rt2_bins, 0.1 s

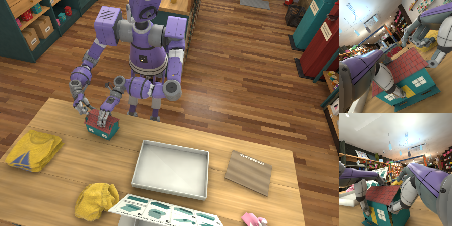R 476 -187 110, 43 80 -42, 76 -8 64, 41, tips 15 9 117, 15 86 118, 6 43 74, -10 40 66. L 488 -114 78, 43 -9 -90, -88 18 -44, 85, tips 15 1 125, 21 -99 126, 4 -100 125, -12 -98 122. Base. Camera 1157 269 1042, -64 -3 -77, -15 99 8

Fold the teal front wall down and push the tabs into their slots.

0 128 128 128 128 128 128 146 128 128 128 128 128 128 128 128 128 128 128 128 128 128 128 128 126 128 71 128 126 128 128 130 128 128 129 128 128 129 128 128 128 128
